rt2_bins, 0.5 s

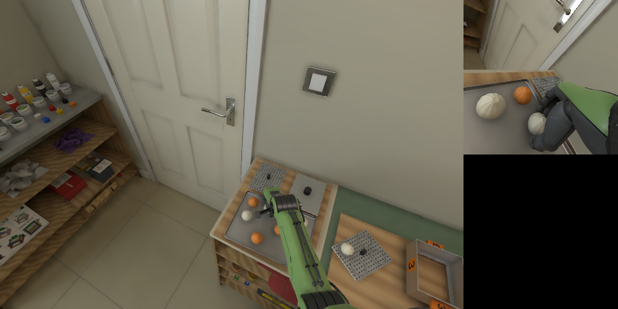R 548 -204 30, 0 -7 -100, 100 -2 0, 46, tips 15 17 124, 23 77 125, 6 78 125, -10 40 66. Base. Camera 129 -9 822, 67 -8 -74, -11 -99 0

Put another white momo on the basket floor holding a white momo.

0 128 128 128 128 128 128 195 128 132 128 128 124 128 128 122 128 128 128 128 128 128 128
